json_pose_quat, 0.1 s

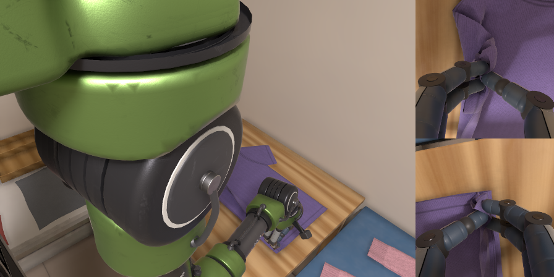R 507 -148 35, -7 0 -100, -100 7 7, 0, tips 0 -5 141, 12 5 144, -12 6 144. L 531 156 72, -7 0 -100, 99 8 -7, 0, tips 0 5 141, 12 -5 144, -12 -6 144. Base. Camera -9 -394 819, 53 57 -63, 76 -65 5
{"right": {"position": [0.507, -0.148, 0.035], "rotation": [0.023, 0.682, -0.731, -0.025], "gripper": 0.000, "thumb": [0.000, -0.005, 0.141], "index": [0.012, 0.005, 0.144], "middle": [-0.012, 0.006, 0.144]}, "left": {"position": [0.531, 0.156, 0.072], "rotation": [0.024, -0.676, -0.736, 0.025], "gripper": 0.000, "thumb": [0.000, 0.005, 0.141], "index": [0.012, -0.005, 0.144], "middle": [-0.012, -0.006, 0.144]}, "base": [0.000, 0.000, 0.000]}

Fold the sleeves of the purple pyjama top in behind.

{"right": {"position": [0.513, -0.148, 0.033], "rotation": [0.030, 0.681, -0.731, -0.030], "thumb": [0.000, 0.017, 0.128], "index": [0.012, -0.013, 0.134], "middle": [-0.012, -0.013, 0.134]}, "left": {"position": [0.552, 0.156, 0.065], "rotation": [0.030, -0.680, -0.732, 0.029], "thumb": [0.000, -0.017, 0.127], "index": [0.012, 0.013, 0.135], "middle": [-0.012, 0.012, 0.134]}}
